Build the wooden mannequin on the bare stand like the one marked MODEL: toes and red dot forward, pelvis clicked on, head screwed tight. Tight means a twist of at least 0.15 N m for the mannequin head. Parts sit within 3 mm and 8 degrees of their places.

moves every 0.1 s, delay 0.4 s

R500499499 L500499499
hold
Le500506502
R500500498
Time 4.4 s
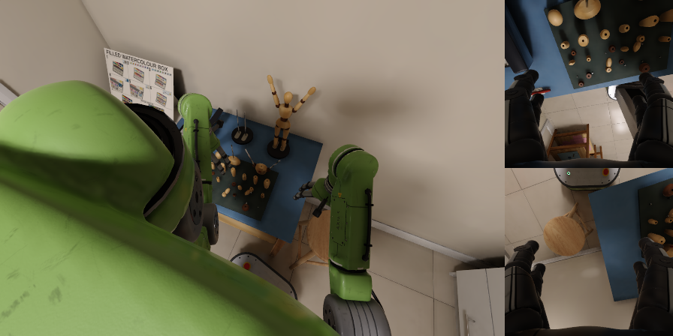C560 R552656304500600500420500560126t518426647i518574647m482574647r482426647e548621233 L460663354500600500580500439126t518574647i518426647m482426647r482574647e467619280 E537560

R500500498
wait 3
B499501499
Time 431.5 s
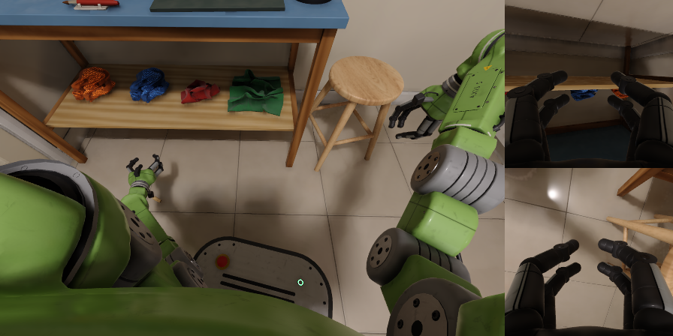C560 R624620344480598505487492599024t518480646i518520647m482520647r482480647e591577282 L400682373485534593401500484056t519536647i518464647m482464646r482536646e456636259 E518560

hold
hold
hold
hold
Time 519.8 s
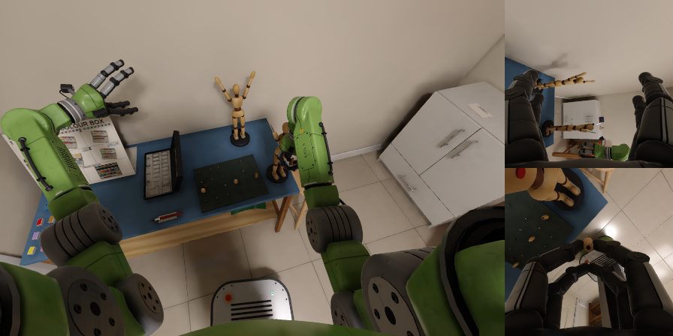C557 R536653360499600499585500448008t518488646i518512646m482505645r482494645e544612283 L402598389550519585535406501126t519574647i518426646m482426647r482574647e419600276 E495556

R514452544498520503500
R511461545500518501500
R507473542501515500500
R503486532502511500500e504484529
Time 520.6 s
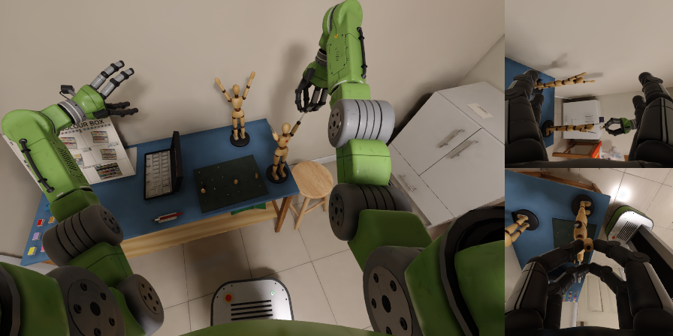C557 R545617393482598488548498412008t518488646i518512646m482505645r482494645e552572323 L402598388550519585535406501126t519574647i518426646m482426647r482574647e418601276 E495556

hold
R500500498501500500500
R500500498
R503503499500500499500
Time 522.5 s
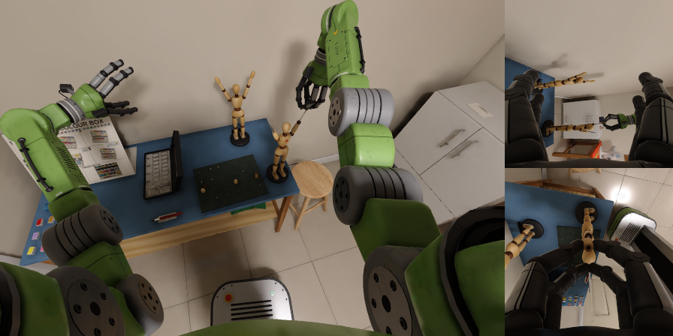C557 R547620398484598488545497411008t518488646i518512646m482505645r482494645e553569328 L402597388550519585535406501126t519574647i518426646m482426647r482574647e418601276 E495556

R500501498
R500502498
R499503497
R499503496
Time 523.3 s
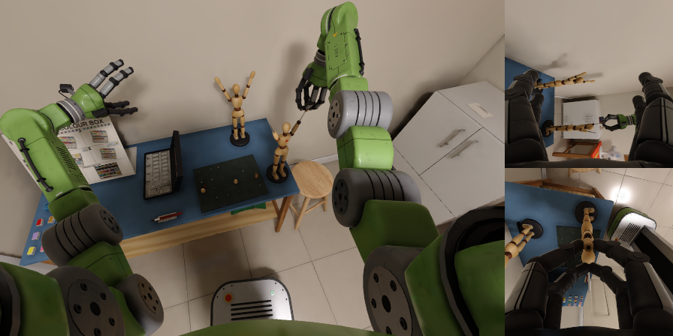C557 R546621397484598488545497411008t518488646i518512646m482505646r482494646e552571328 L402597388550519585535406501126t519574647i518426646m482426647r482574647e418601276 E495556

hold
hold
hold
hold
hold
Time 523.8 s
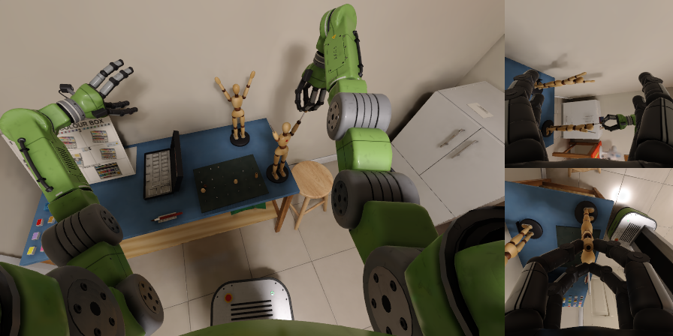C557 R546622397484598488545497411008t518488646i518512646m482505646r482494646e552572328 L402597388550519585535406501126t519574647i518426646m482426647r482574647e418601276 E495556

hold
R497508496
R494516494
R493520493
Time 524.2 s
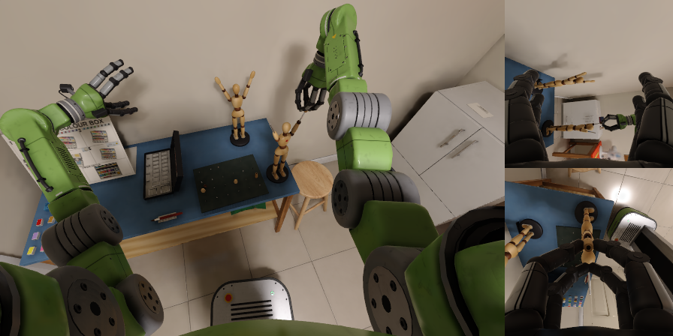C557 R546622397484598488545497411008t518488646i518512646m482505646r482494646e552571328 L402597388550519585535406501126t519574647i518426646m482426647r482574647e418601276 E495556

R494517495500500500500
R496514495
R497508496
R499503497
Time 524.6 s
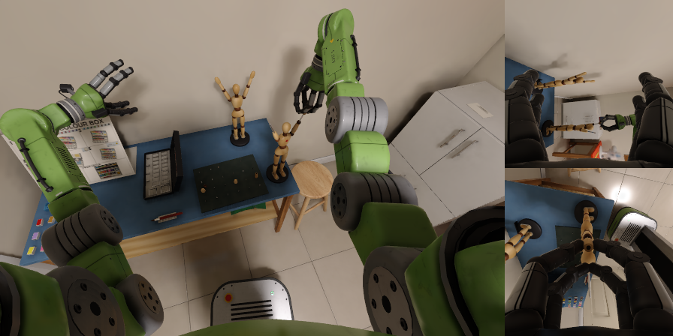C557 R545625396484598488545497411008t518488646i518512646m482505646r482494646e552575327 L402597388550519585535406501126t519574647i518426646m482426647r482574647e418601276 E495556

R500500498
hold
hold
Rt500505498i500491497m500492497r500507497
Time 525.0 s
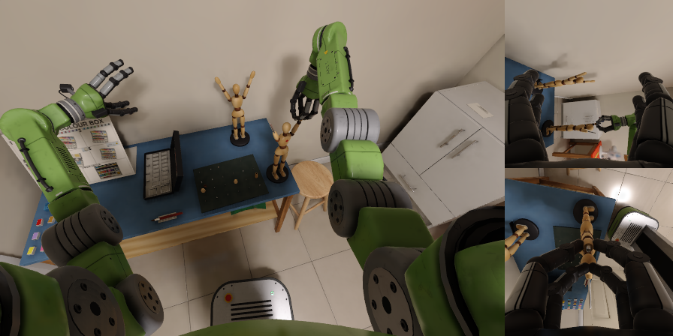C557 R543631395484598488545496411008t518488646i518512646m482505646r482494646e551580326 L402597388550519585535406501126t519574647i518426646m482426647r482574647e418601276 E495556

Rt500499500i500499500m500499500r500501500
Ri500501500m500501500r500499500
Rt500499500i500502500m500501500r500498500
Rt500499499i500502499m500502499r500498499
Rt500497500i500503500m500502500r500497500
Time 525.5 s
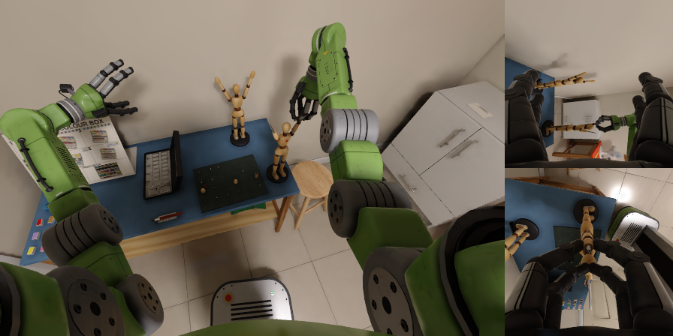C557 R543631395484598488545497411009t518487646i518512646m482506646r482494646e550580326 L402597388550519585535406501126t519574647i518426646m482426647r482574647e418601276 E495556

Rt500495500i500504500m500509500r500491500
Rm500509501
Rt500499500m500508500
Rr500496500
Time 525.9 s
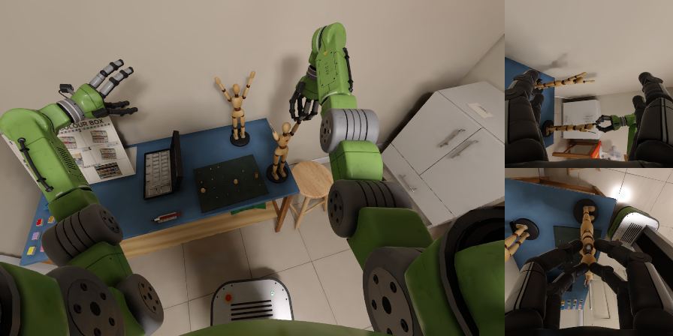C557 R543631395484598488545497411013t518485646i518514646m482508646r482492646e550580326 L402597388550519585535406501126t519574647i518426646m482426647r482574647e418601276 E495556

R502495498m500502500
R505486500r500499501
R509476502
R512469503
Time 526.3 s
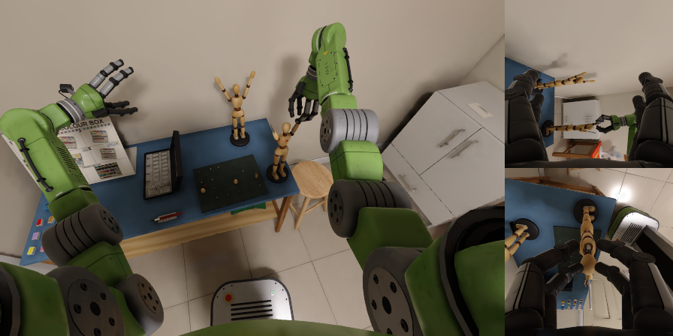C557 R543631395484598488545497411021t518481646i518518647m482516646r482484646e550580326 L402597388550519585535406501126t519574647i518426646m482426647r482574647e418601276 E495556

R512470502
R510476501
R506486499
hold
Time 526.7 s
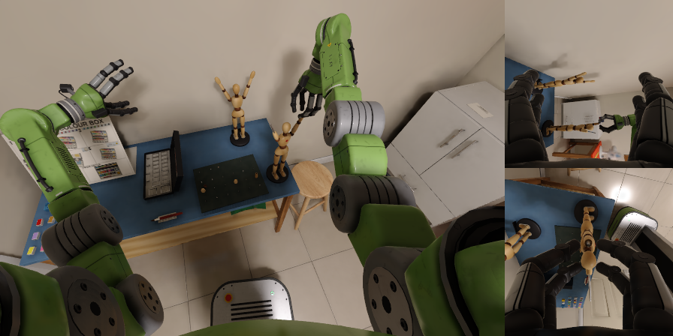C557 R545625397484598488545497411020t518482646i518518647m482517646r482482647e551576327 L402597388550519585535406501126t519574647i518426646m482426647r482574647e418601276 E495556

R500498498
hold
hold
B501502500
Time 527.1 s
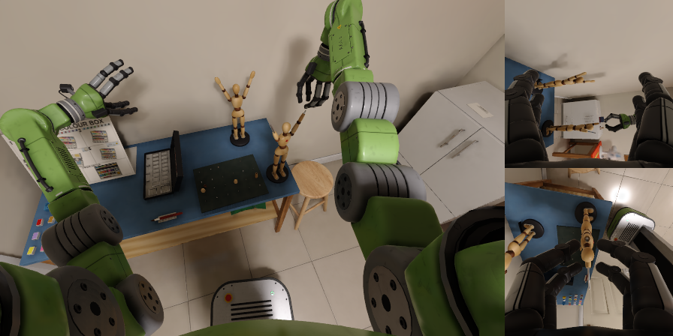C557 R548617398484598488545497411020t518482646i518518647m482517646r482482647e553566329 L402597388550519585535406501126t519574647i518426646m482426647r482574647e418601276 E495556

B502509500
B505520500
B508531500
B511541501
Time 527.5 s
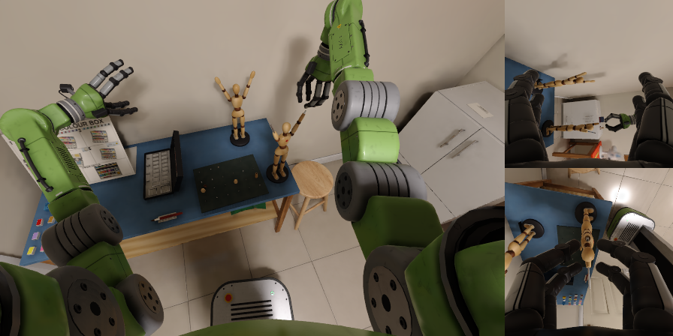C557 R548617398484598488545497411020t518482646i518518647m482517646r482482647e553566329 L402597388550519585535406501126t519574647i518426646m482426647r482574647e418601276 E495556

B513549502
B515555502
B516559501
B516561501
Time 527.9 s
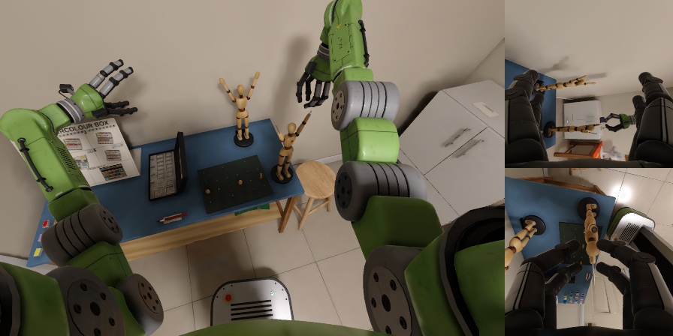C557 R547617398483598488545497411020t518482646i518518647m482517646r482482647e552566329 L401597389550519585536407501126t519574647i518426646m482426647r482574647e417601276 E495556

B516560501
B515558501
B514554501
B512547501
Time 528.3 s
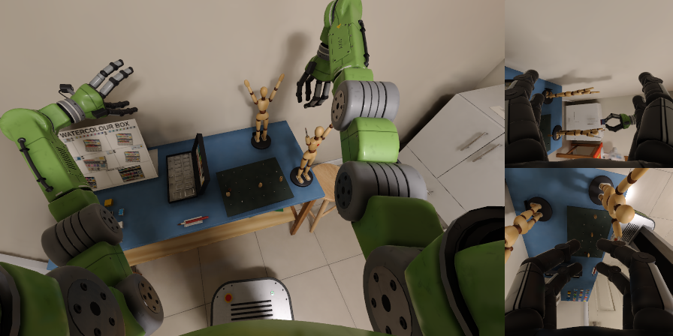C557 R548617398484598488545496411020t518482646i518518647m482517646r482482647e557566328 L402598388550519585535406501126t519574647i518426646m482426647r482574647e422601275 E495556

B511539501
B508529501
B505519501
hold
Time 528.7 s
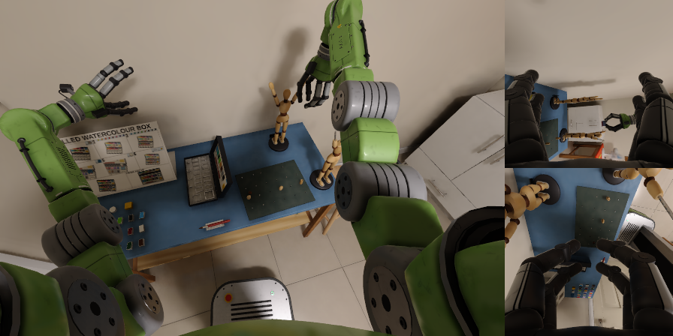C557 R548617398484598488545496411020t518482646i518518647m482517646r482482647e557566328 L402598388550519585535406501126t519574647i518426646m482426647r482574647e422601275 E495556

hold
hold
hold
hold
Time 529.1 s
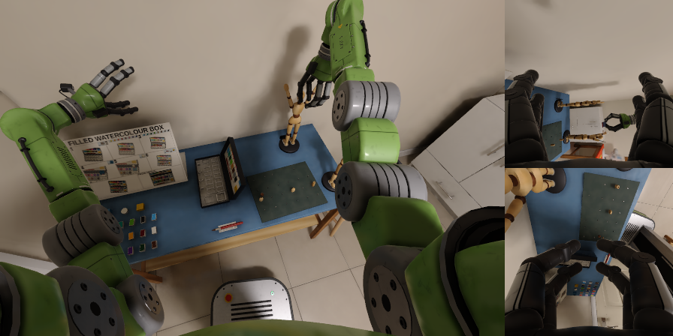C557 R549617398484598488545496411020t518482646i518518647m482517646r482482647e556566328 L403598388550519584535406501126t519574647i518426646m482426647r482574647e421601275 E495556

hold
hold
hold
hold
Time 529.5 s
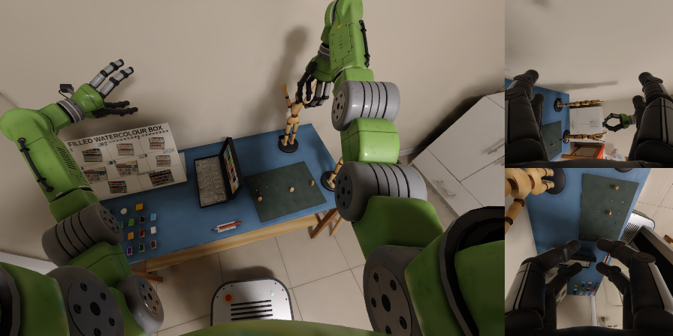C557 R548617398484598488545497411020t518482646i518518647m482517646r482482647e552566329 L402597388550519585535406501126t519574647i518426646m482426647r482574647e417601276 E495556

hold
hold
E492500
E468499
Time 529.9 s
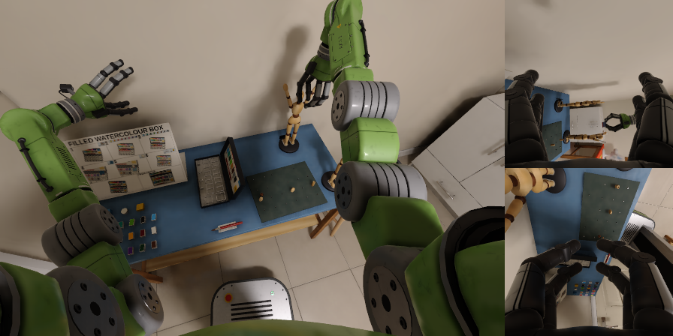C557 R548617398484598488545496411020t518482646i518518647m482517646r482482647e554566328 L402598388550519585535406501126t519574647i518426646m482426647r482574647e419601276 E495556

E438499
E414499
E411499
E431499
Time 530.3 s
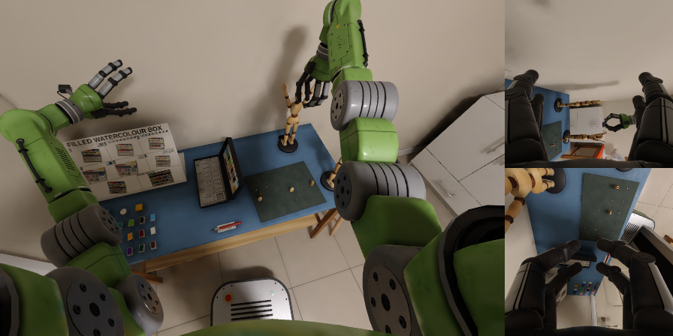C557 R546617399484598488546497411020t518482646i518518647m482517646r482482647e552566329 L400597387549519585535406501126t519574647i518426646m482426647r482574647e418601275 E494556

hold
hold
hold
hold
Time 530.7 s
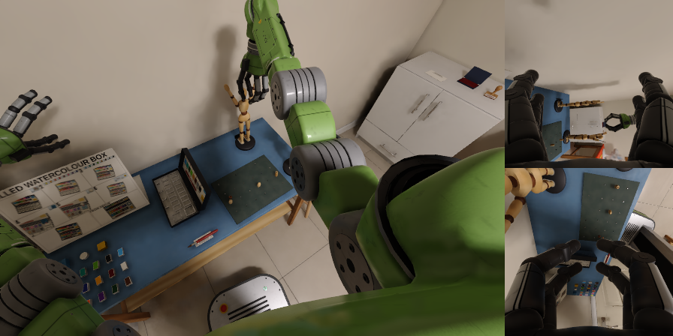C556 R490617405489598483572497431020t518482646i518518647m482517646r482482647e518566341 L356597347519519596533406512126t519574647i518426646m482426647r482574647e408601247 E475556

hold
hold
R502501497t500499500i500501500m500501500r500499499
R503510495501500499500
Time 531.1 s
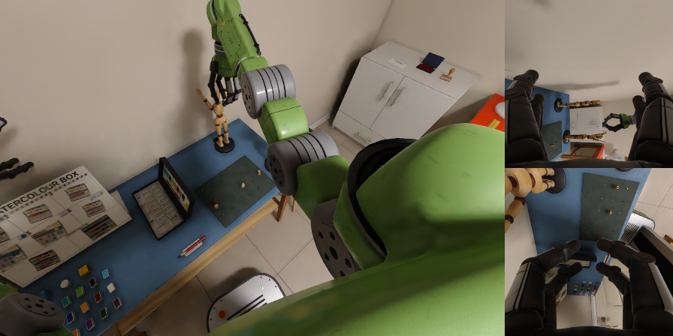C556 R474617403490598482578497438020t518482646i518518647m482517646r482482647e508566342 L345598333510519598532406515126t519574647i518426646m482426647r482574647e407601238 E470556

R504522491503501498500r500499500
R506537486506502496500
R508548482509502493500
R509556479511502491500
R509559478512502491500
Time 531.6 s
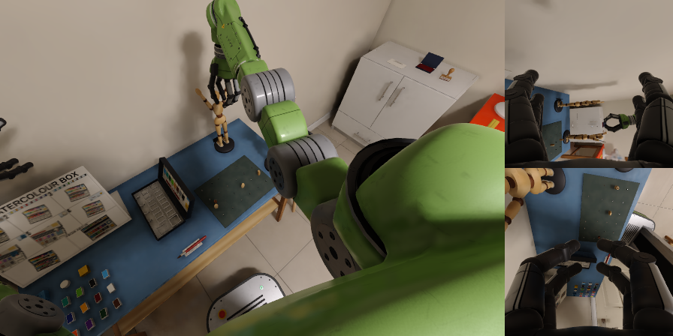C556 R474620402491598483578497438022t518481646i518519647m482518646r482482646e508568342 L345597333510519598532406515126t519574647i518426646m482426647r482574647e407601238 E470556

R510561477511503490500
R510561477511503490500
R511560478511503490500
R511560478512503490500
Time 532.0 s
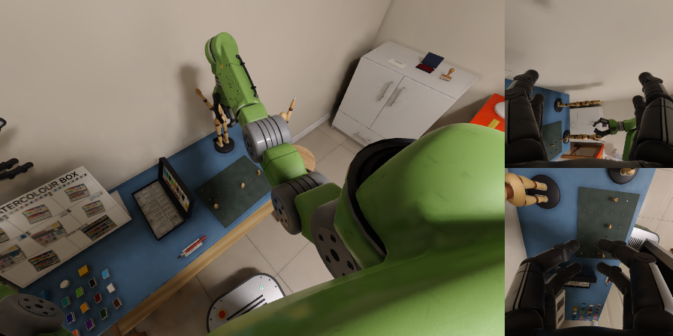C556 R477639396500600497576498435022t518481646i518519647m482518646r482481647e508590331 L345597333510519598532406515126t519574647i518426646m482426647r482574647e407601238 E470556

R511559478512503490500
R512560477511502490500
R513559477511502489500
R513558478511502490500
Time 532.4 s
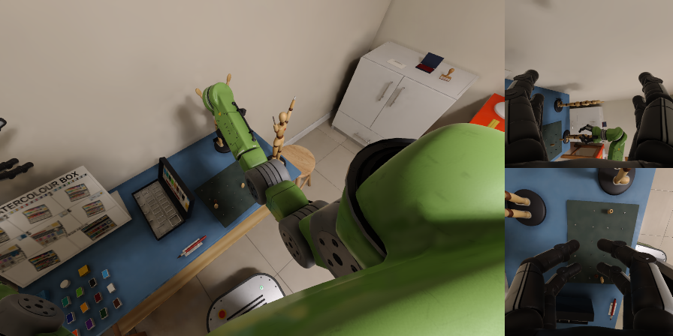C556 R481664388514598513573498432022t518481646i518519647m482518646r482481647e510613315 L345598333510519598532406515126t519574647i518426646m482426647r482574647e407601238 E470556

R512555480511502491500
R511548482509502492500
R508535488507502494500
R506524493504501497500
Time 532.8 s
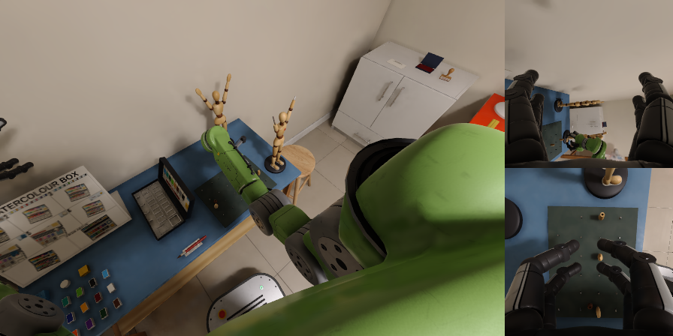C556 R486689379529592527570499429022t518481646i518519647m482518646r482481647e513628301 L345598333510519598532406515126t519574647i518426646m482426647r482574647e407601238 E470556

R503511497
hold
hold
R501499499500500500500
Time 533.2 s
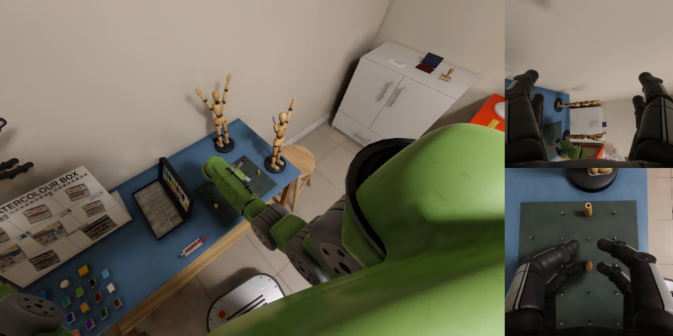C556 R490706374540584537568500427022t518481646i518519647m482518646r482481647e514635294 L345598333510519598532406515126t519574647i518426646m482426647r482574647e407601238 E470556

hold
R500503500
R499508500
R499512500
R500513499500501500500
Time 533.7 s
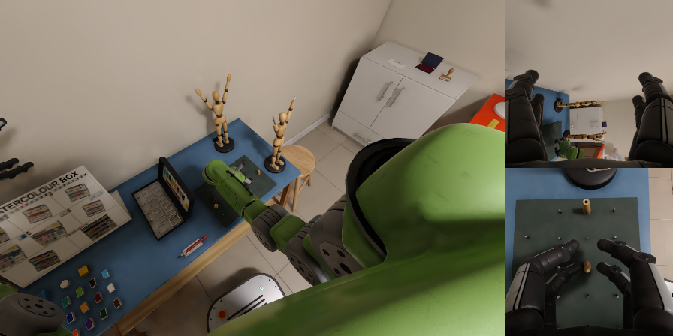C556 R491708373540584537568500427022t518481646i518519647m482518646r482481647e514636293 L345598333510519598532406515126t519574647i518426646m482426647r482574647e407601238 E470556

R501510500
R501507499
R501503499t500504500i500495500m500495500r500505500
R501501499
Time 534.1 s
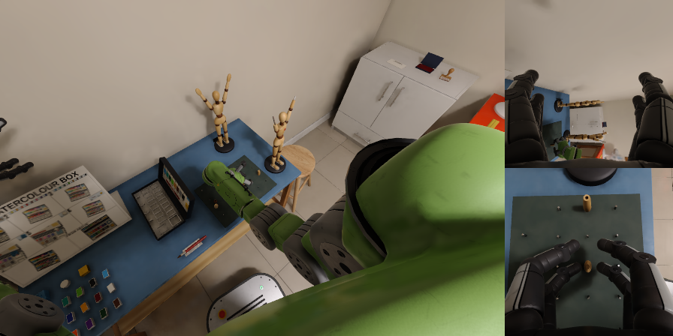C556 R490711373540584537568500427022t518481646i518519647m482518646r482481647e513635294 L345598333510519598532406515126t519574647i518426646m482426647r482574647e407601238 E470556

Ri500495500r500505500
Rt500504501i500495500m500495500r500506500
Rt500504500i500495500m500495500r500505500
Rt500504500i500495500m500495500r500503500
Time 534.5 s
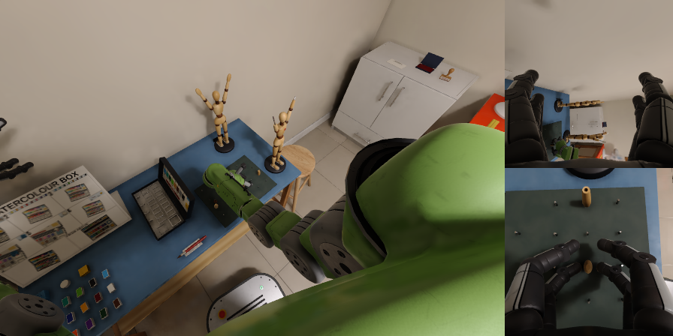C556 R490715373540584537567500426021t518482646i518518647m482518646r482482647e512635295 L345598333510519598532406515126t519574647i518426646m482426647r482574647e407601238 E470556

Rt500505500i500495500m500501500r500500499
Rt500505500i500495500m500501499
Rt500505500i500495500
Rt500505500
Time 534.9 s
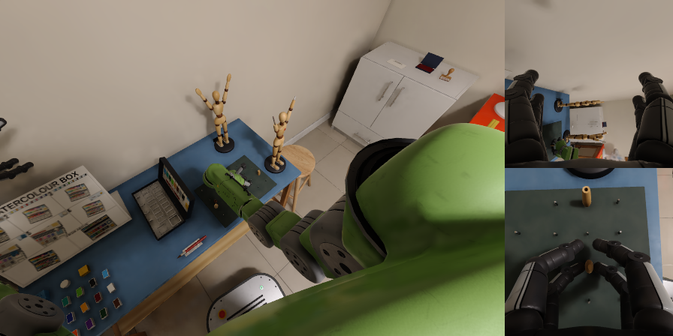C556 R490715373540584537567500426009t518487647i518512647m482513647r482487647e512635295 L345598333510519598532406515126t519574647i518426646m482426647r482574647e407601238 E470556

R501497499t500502498i500495497m500493498r500506498
R501493499t500506497i500490495m500488496r500512496
R502486502t500501498i500495497m500494498r500506498
R503478506499500501500
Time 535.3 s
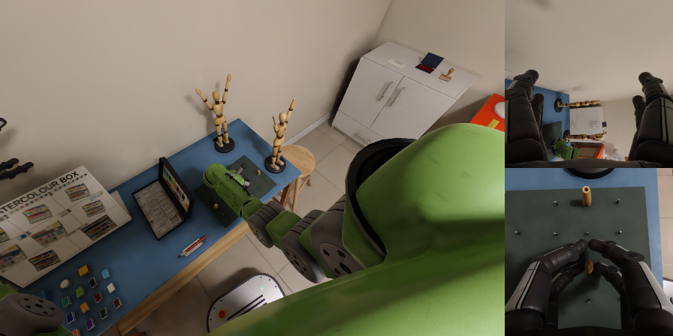C556 R490715373540584537567500426000t518492647i518507647m482514647r482486647e512635295 L345598333510519598532406515126t519574647i518426646m482426647r482574647e407601238 E470556

R503468515498500503500
R505458525496500504500
R507449533496499505500
R509444537495498505500
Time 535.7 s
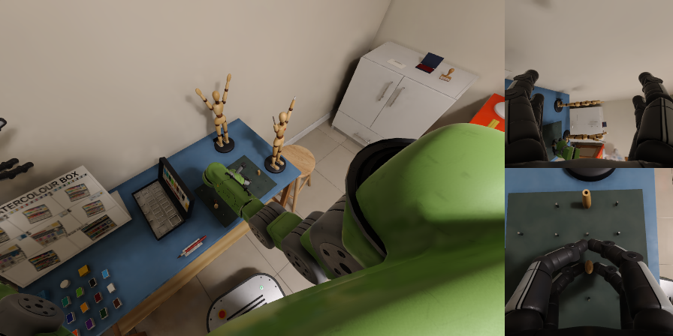C556 R490712373540584537567500426000t518493646i518505646m482512646r482488646e513635294 L345598333510519598532406515126t519574647i518426646m482426647r482574647e407601238 E470556

R512445536495498505500
R513444537495498505500
R515444536495498505500
R517443536495498505500
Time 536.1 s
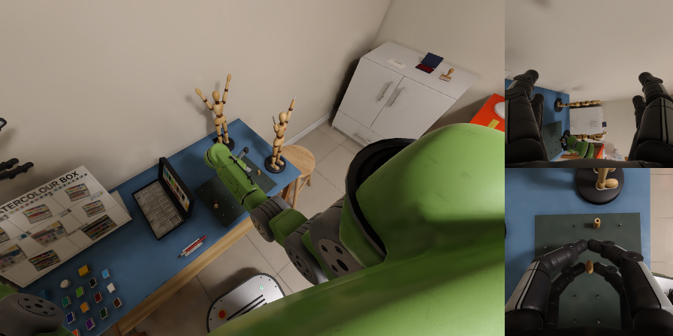C556 R491696383535587533568501427000t518492646i518505646m482512646r482488646e514632299 L345598333510519598532406515126t519574647i518426646m482426647r482574647e407601239 E470556

R520444534495498505500
R522444533495498505500
R526445531495498505500
R530445529495498505500
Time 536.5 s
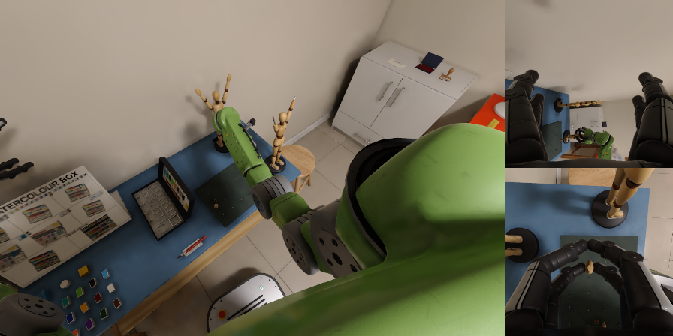C556 R496673398527592528570501429000t518492646i518505646m482512646r482488646e514622311 L345598333510519598532406515126t519574647i518426646m482426647r482574647e407601238 E470556

R534447526495497505500
R539448523495497505500
R544452518495498504500
R550456513497498502500
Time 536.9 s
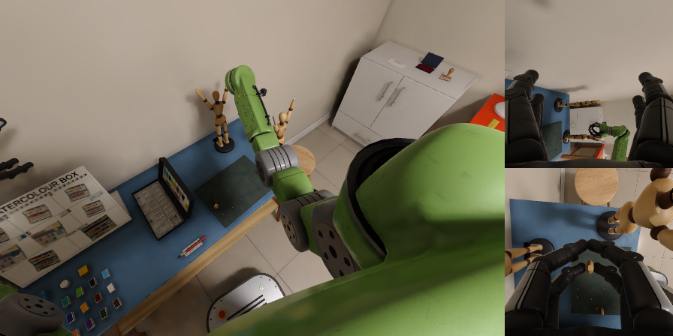C556 R504651411520596522573501431000t518492646i518505646m482512646r482488646e516606326 L345598333510519598532406515126t519574647i518426646m482426647r482574647e407601238 E470556

R552462508
R552469503500498500500
R544479498
R530491495
